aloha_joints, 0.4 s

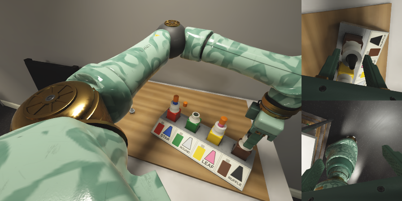R joints 144 70 -113 123 -109 122 -158, 366 -319 267, 0 1 -100, -22 -98 -1, 110. L joints 104 36 -97 102 126 -104 33, 485 157 131, 0 1 -100, -91 -42 -1, 43. Torso joints 314. Base. Head 63 42. Camera 113 75 497, 33 66 -67, 89 -45 0
[1.822, 0.637, -1.697, 1.784, 2.206, -1.810, 0.572, 0.40, 2.507, 1.223, -1.972, 2.149, -1.896, 2.137, -2.752, 1.00, 0.314, 0.000, 0.000, 0.000, 1.104, 0.732]

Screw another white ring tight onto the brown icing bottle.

[1.946, 0.612, -1.862, 1.776, 2.234, -1.667, 1.385, 0.40, 2.507, 1.223, -1.972, 2.149, -1.895, 2.137, -2.752, 1.00, 0.314, 0.000, 0.000, 0.000, 1.104, 0.732]
